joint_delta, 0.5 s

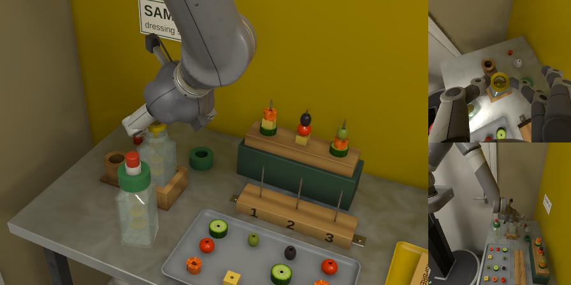R joints 9 44 -5 109 58 52 -66, 631 51 1031, 26 59 -77, 93 -37 3, 34, tips 0 -29 175, 30 94 176, 0 28 177, -30 94 176. Torso joints 937. Base. Camera 58 -377 1500, 71 38 -59, 49 -87 2

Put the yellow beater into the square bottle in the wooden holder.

R504516506498516490484485t500515496i500500500m500478493r500500500 B500500500
